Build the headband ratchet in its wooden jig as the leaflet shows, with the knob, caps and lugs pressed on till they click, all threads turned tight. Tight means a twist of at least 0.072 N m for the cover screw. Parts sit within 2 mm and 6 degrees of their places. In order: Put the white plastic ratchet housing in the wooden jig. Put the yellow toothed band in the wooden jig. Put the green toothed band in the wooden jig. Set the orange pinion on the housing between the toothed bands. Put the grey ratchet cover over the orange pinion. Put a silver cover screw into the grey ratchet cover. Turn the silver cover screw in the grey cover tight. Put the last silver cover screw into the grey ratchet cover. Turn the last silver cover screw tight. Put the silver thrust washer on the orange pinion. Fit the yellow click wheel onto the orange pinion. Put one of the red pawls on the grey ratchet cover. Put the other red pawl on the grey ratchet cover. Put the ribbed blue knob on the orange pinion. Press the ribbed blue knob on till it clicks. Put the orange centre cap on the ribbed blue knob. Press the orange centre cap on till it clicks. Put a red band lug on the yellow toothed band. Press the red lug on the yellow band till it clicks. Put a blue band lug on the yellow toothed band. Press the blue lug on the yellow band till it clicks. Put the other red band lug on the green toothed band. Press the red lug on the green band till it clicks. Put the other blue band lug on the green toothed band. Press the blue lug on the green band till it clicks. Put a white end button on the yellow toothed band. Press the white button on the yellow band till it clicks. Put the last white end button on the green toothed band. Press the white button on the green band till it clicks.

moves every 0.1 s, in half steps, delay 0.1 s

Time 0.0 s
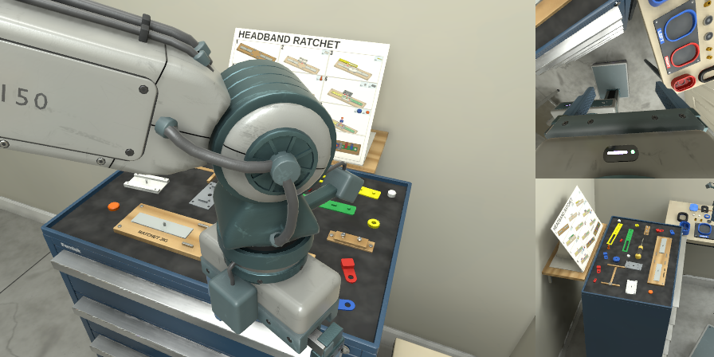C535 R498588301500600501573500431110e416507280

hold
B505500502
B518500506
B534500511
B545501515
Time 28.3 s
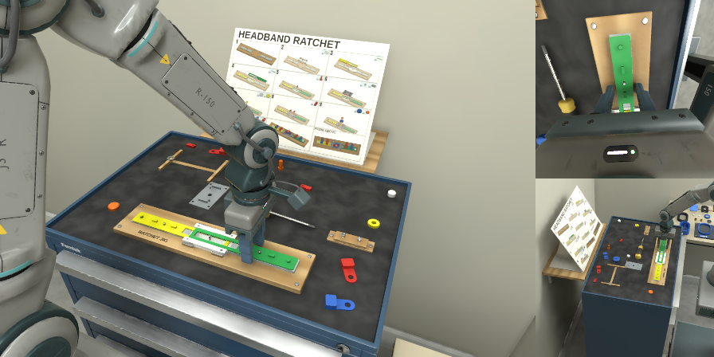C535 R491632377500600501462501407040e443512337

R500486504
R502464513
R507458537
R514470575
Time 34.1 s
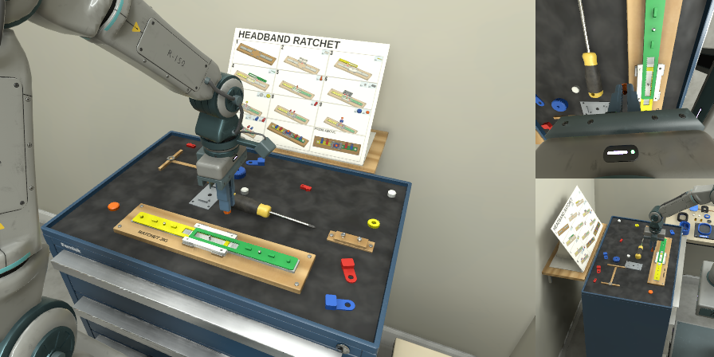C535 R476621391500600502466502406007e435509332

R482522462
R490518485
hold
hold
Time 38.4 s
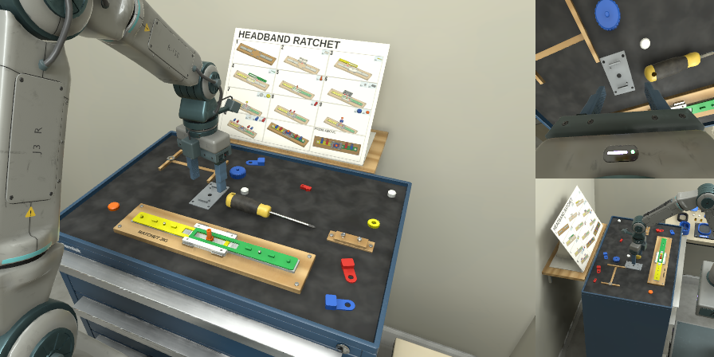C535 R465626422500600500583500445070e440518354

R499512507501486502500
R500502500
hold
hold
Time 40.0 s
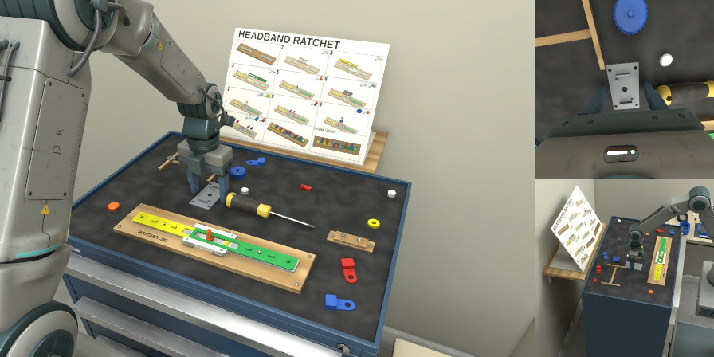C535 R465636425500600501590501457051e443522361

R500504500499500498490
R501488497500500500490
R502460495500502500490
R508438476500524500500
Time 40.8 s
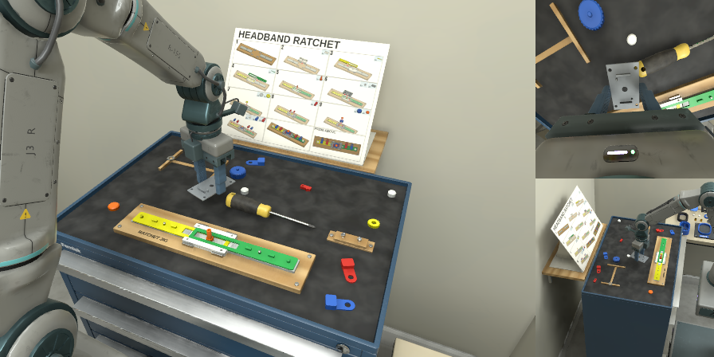C535 R470622412500600501562501421051e438513345

R539496401500590500500
R539500401500588500500
R538500404500586500500
R530506421500576500500
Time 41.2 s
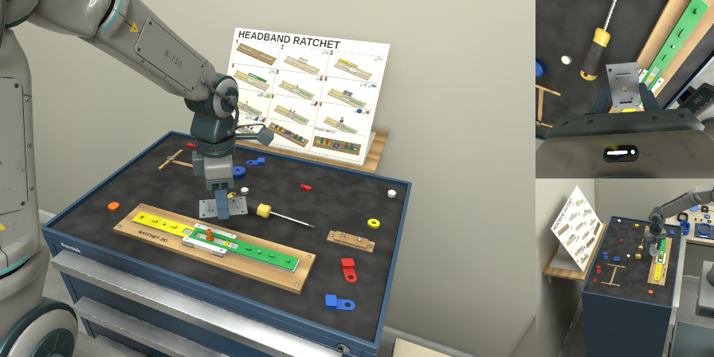C535 R478622391501600501499501400051e437509333

R521518443498558501500
R513520467498536501500
hold
R501502497500502500500
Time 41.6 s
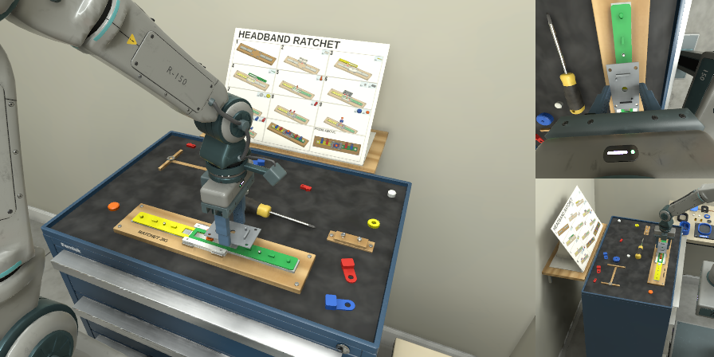C535 R482625380500600501462501408051e437509331

hold
R500500500500500500500
R484500508
R451502522500502500500
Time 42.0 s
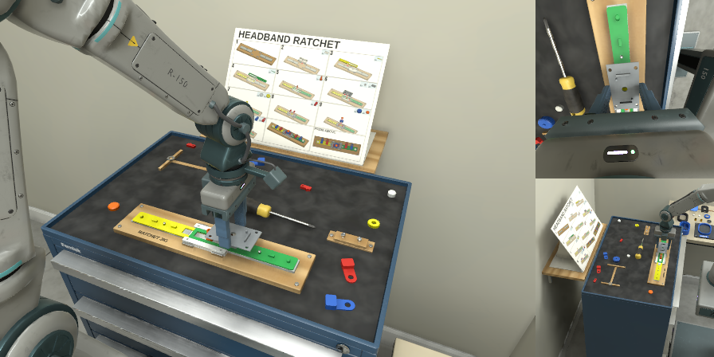C535 R482625380500600501462501408051e437509331

R437504526
R448504521500502500500
R470502512
R489502505
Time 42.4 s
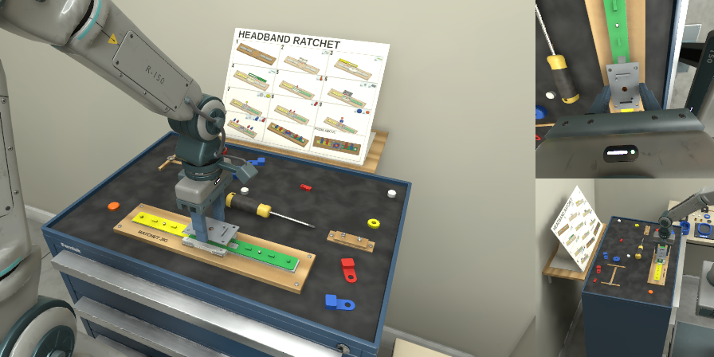C535 R470626385501600501460501408051e434508330

R498504501
R500506500
R500506500
R500506500
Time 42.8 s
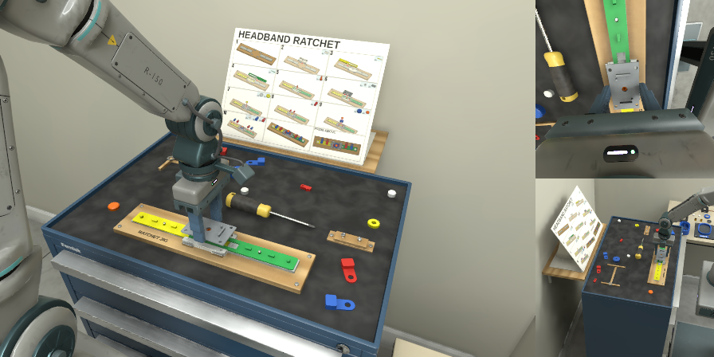C535 R470627385500600501460501408051e434509331

hold
hold
hold
R500498500
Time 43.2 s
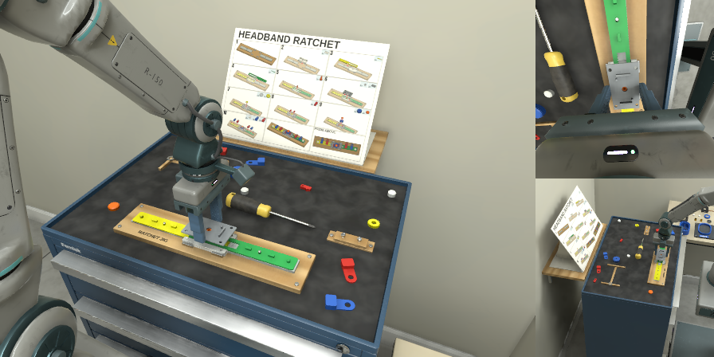C535 R470627385501600501460501408051e434509331

R499494498
R500494500
hold
hold
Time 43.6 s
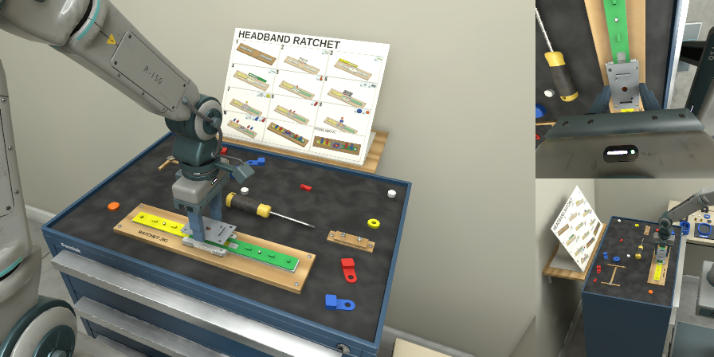C535 R470626385500600501460501408051e434509330

R500502500
R500504500
R500506500
R500506500
R500506500
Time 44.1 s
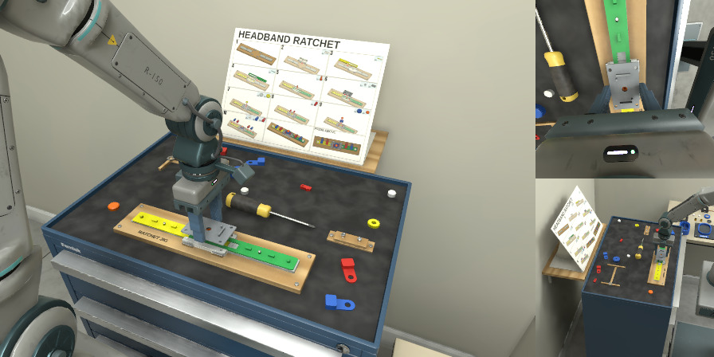C535 R470627385500600501460501408051e434509331

hold
hold
hold
R500504500
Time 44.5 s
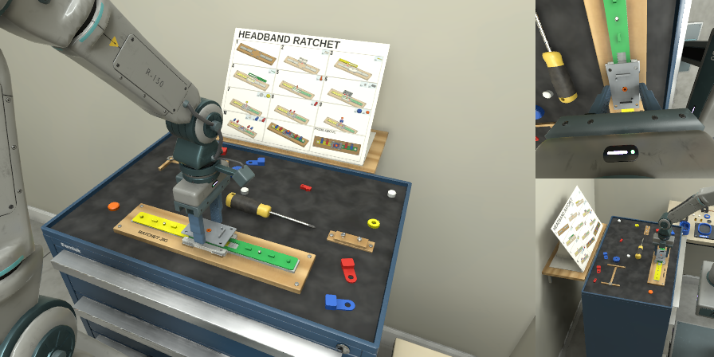C535 R470627385500600501460501408051e434509332

R500508500500498500500
R500510500
R502510499
R501510497
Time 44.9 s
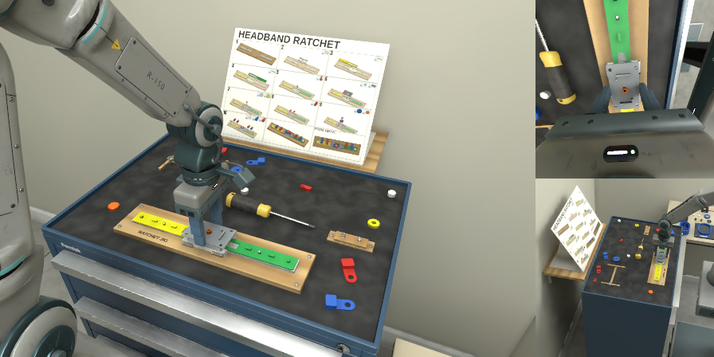C535 R470629385500600501461501408051e435509333

R500510500
R500510500
R500508500
R500504500
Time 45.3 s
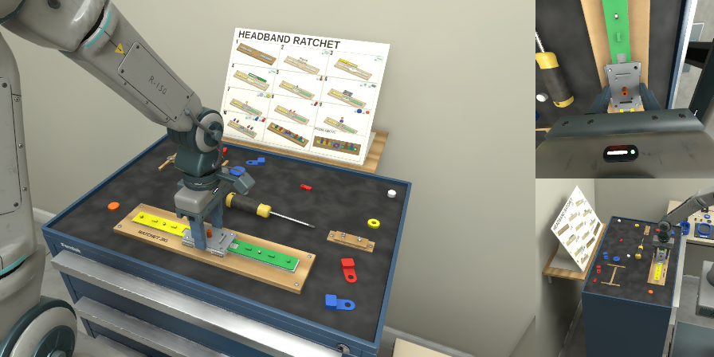C535 R470631385500600501461501408051e435510334

hold
hold
R500502500502500499511
hold
hold
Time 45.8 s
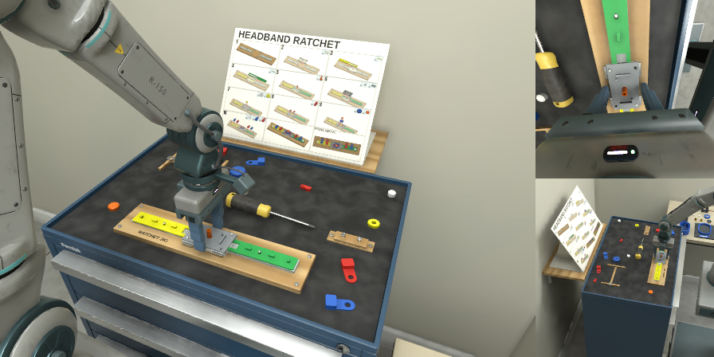C535 R470631385501600501461501408062e435510335

hold
R500484500
R502458499
R527452500500488500500
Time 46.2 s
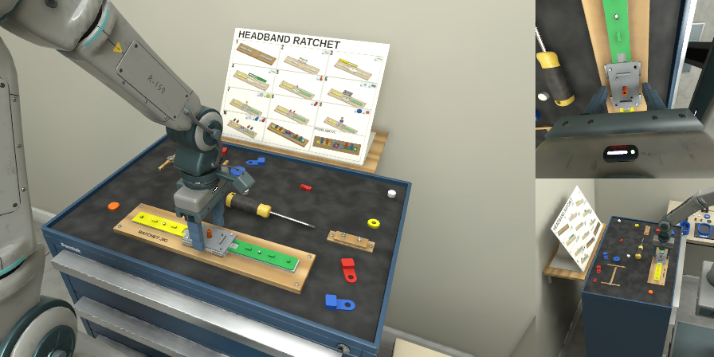C535 R470629385501600501461501408062e435509334

R570470502498468501500
R605490507498452501500
R617498508500448500500
R615500504500446500461
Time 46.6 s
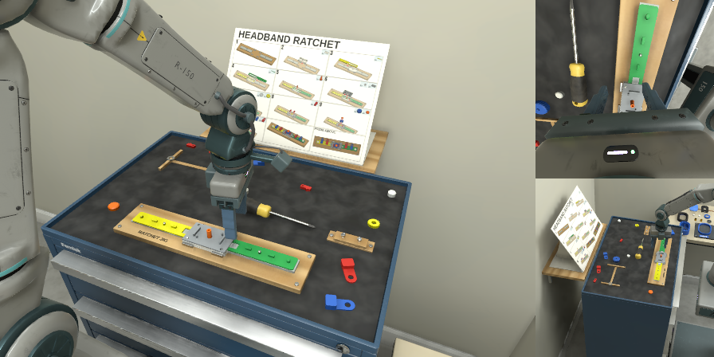C535 R487623386500600501486501401062e438510334

R615500504500446500500
R619500507500446500500
R618500505499446498500
R611504504501448497500
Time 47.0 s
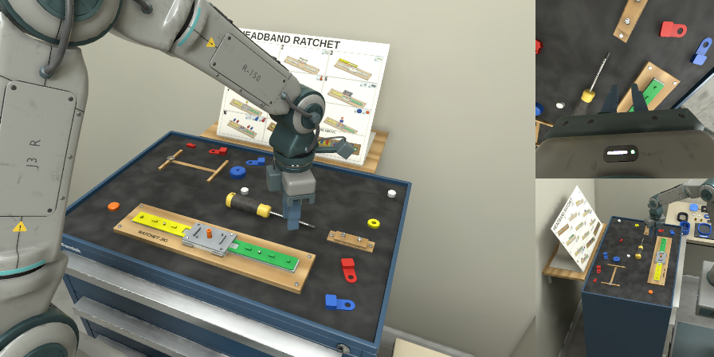C535 R512623387500600501526501403023e451515343

R603512506502452499500
R582522505500460500500
R552532501499470498500
R523528502501482497500
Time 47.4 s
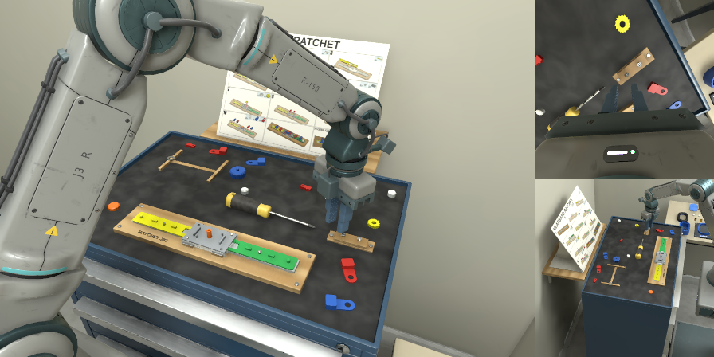C535 R533628388500600501558501419023e468525349

R507514501
hold
hold
hold
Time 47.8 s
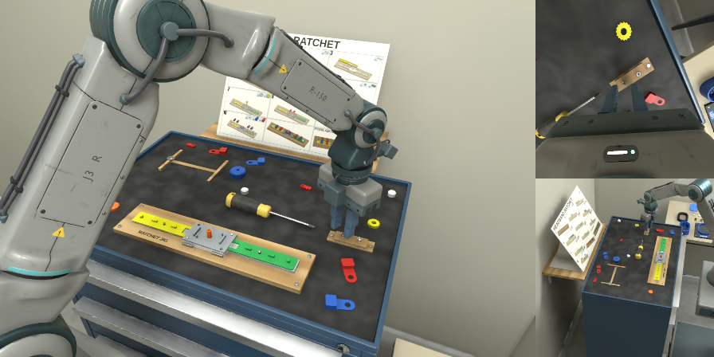C535 R534630388500600501560501420023e469526350

hold
R499506498
R499512498
R499514498
R500512500
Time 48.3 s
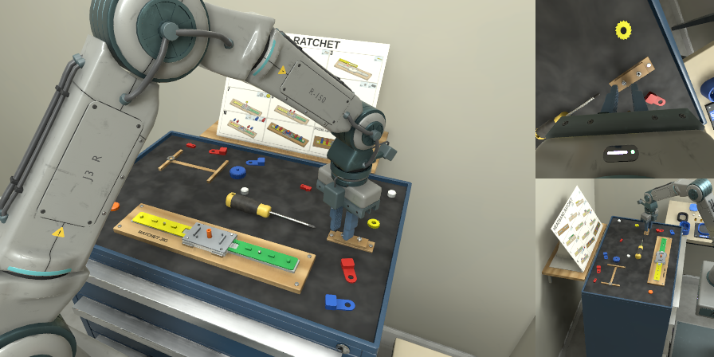C535 R534631388501600501560501420023e470526350

R500510500
R500506500
hold
hold
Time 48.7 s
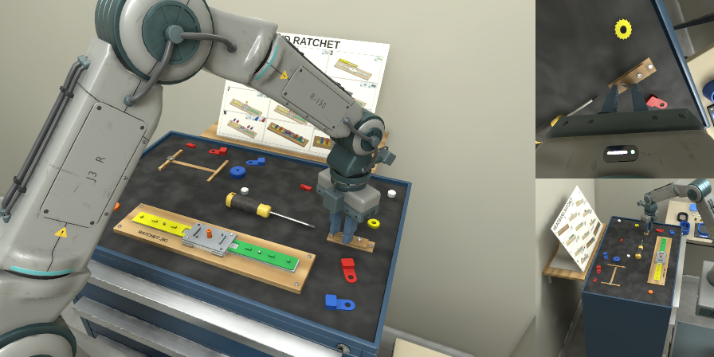C535 R534633388501600501560501420023e470527350

R500500500500500500477
hold
hold
hold
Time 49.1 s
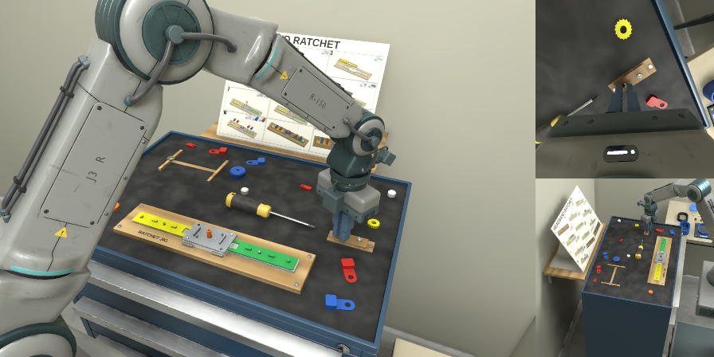C535 R534633388501600501560501420007e470527350

hold
R500492500
R497480499500498500500
R489464496500486500500
R478454495500470500500
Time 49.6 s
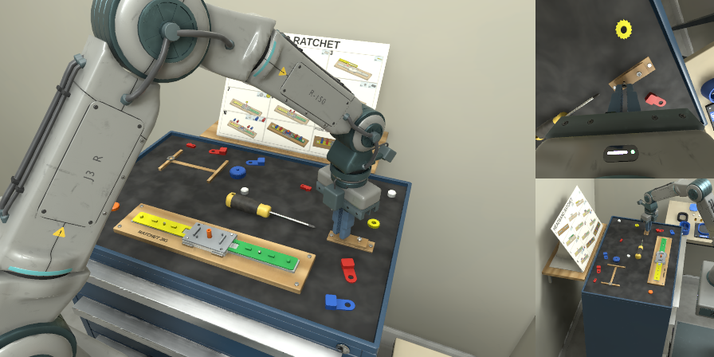C535 R534630388501600501562501421007e470526350

R455460491498446501500
R436474487498426501500
R425488483500416500500
R421496483500414500500
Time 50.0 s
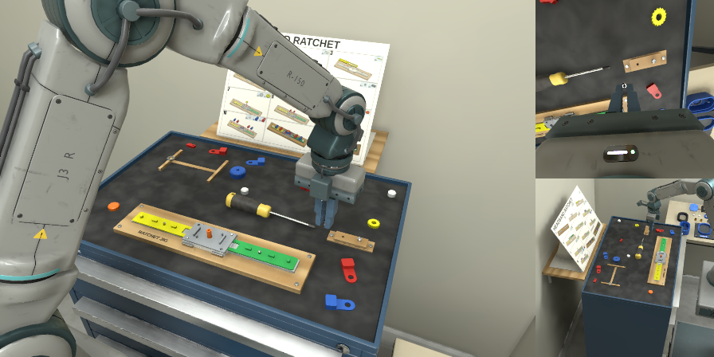C535 R521623385501600501593500464007e461518340

R421500485500414500500
R421500485500414500500
R421500485498414501500
R421500485498414501500
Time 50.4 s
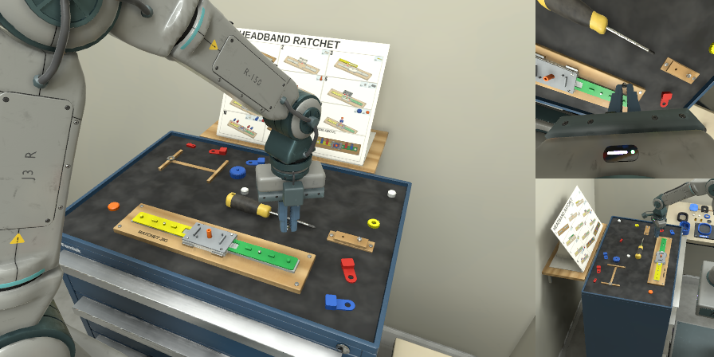C535 R505623382501600501598499520007e454513334

R423500484500414500500
R421500485500414500500
R421500485500414500500
R424502486500416500500
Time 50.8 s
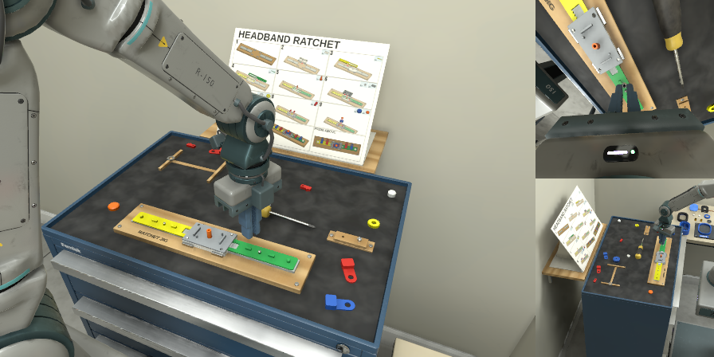C535 R488623379501600501566499575007e445509327

R444512490500432500500
R463522493500452500500
R483518497499476503500
R495506498498492501500
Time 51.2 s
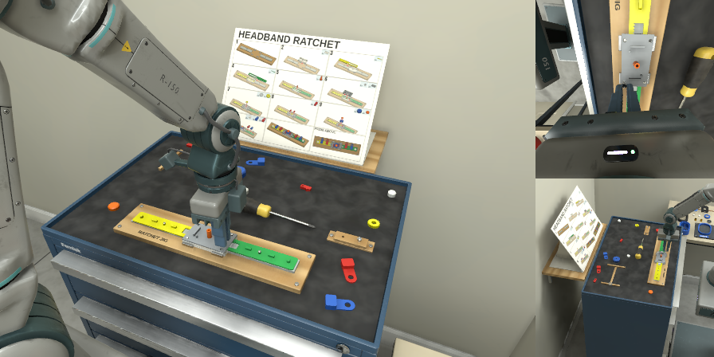C535 R477626377501600501526499597007e439508324

R500500500
hold
hold
hold
R505502497
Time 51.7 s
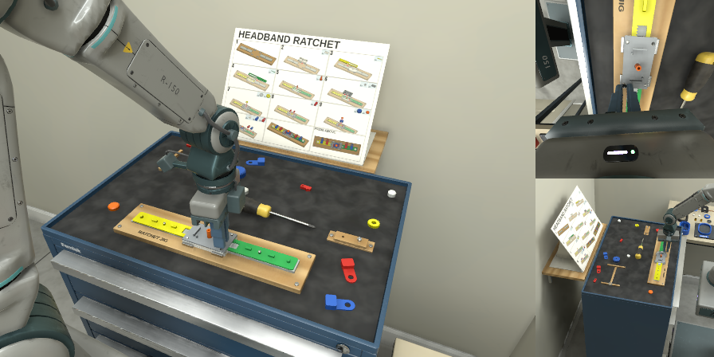C535 R477626377501600500525499597007e440508324

R510506497
R506506499
R503506501
R500508500
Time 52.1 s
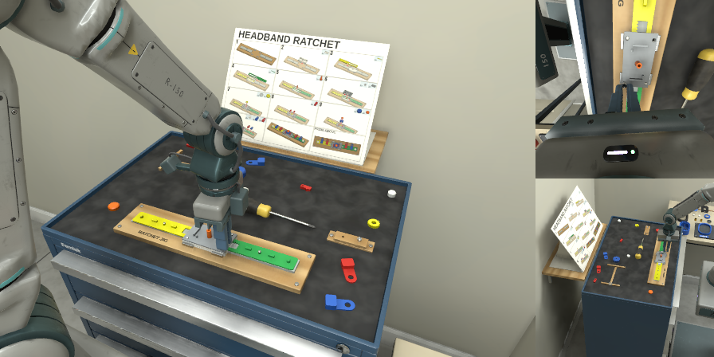C535 R478627376501600500525500597007e441508325

R500508500
R500508500
R500508500
hold
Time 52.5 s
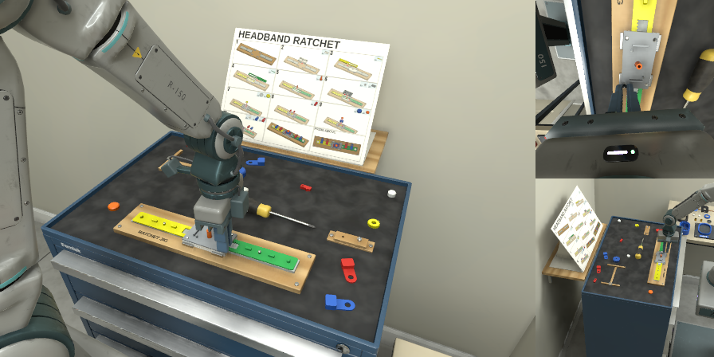C535 R479629376501600500525499597007e442509326

hold
hold
hold
R499502498501550502500
R497502495501600502500
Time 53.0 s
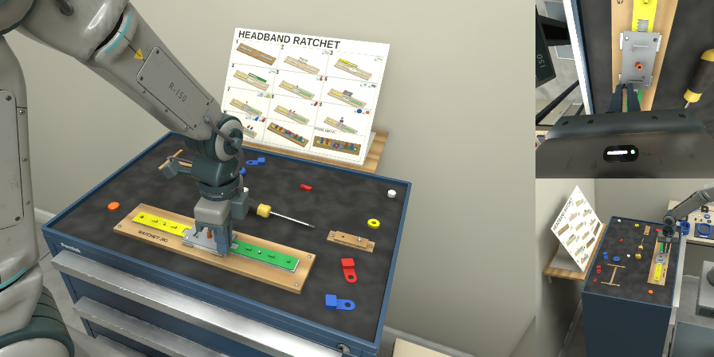C535 R479629376501600500529499596007e442509326

R496502495500618500500
R494502496500620500500
R494502496500620500500
R493502499500620500500
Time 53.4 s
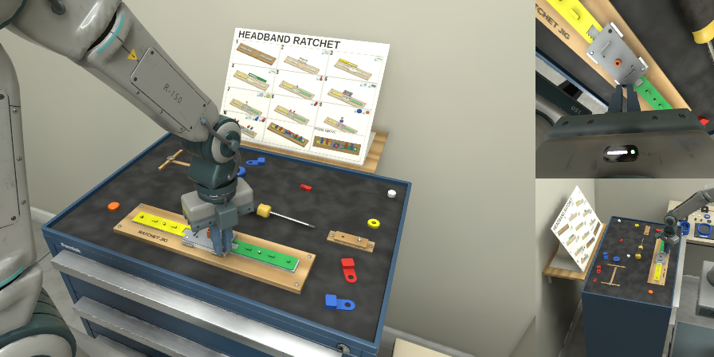C535 R477630375500600501592499539007e441508326

R494502501500620500500
R494502501501618502500
R496502502501598502500
R498502501500562500510
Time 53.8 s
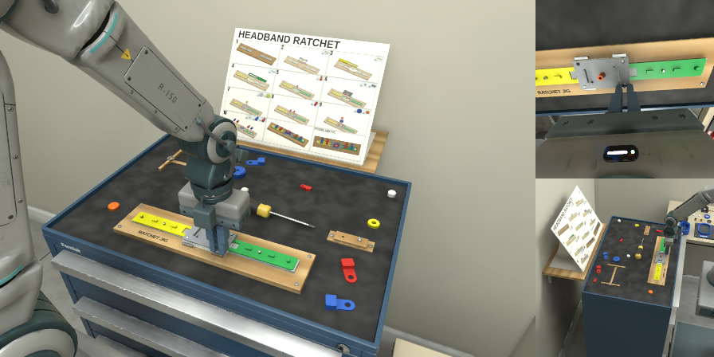C535 R476630375500600501586500449007e439508326

R500502500500488500506
R504500498500420500500
R507500497500388500500
R508500498500382500500
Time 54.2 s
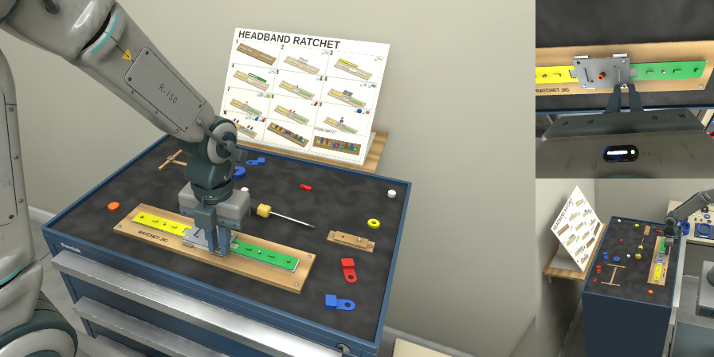C535 R476630375500600501597500477013e439508326

R507500501500380500500
R506498504499380498500
R506498504499380498500
R506500504500384500500
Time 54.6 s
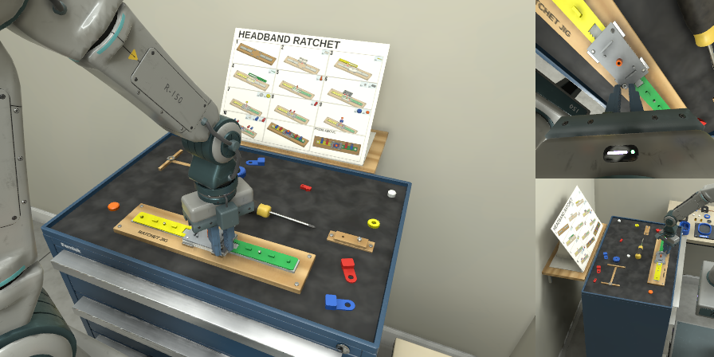C535 R478630375501600500571499570013e441509326

R504500505500406500500
R502500504502440499487
R500500500500512500500
R497500495500582500500
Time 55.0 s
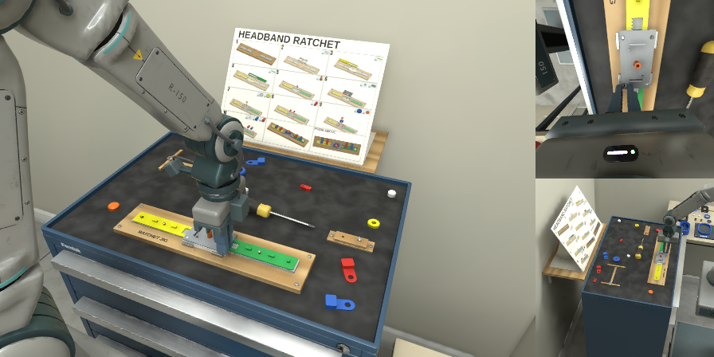C535 R479630376500600501540499591007e442509326

R496500495500614500500
R493500495500618500500
R494500496501618502500
R493500499501620502500
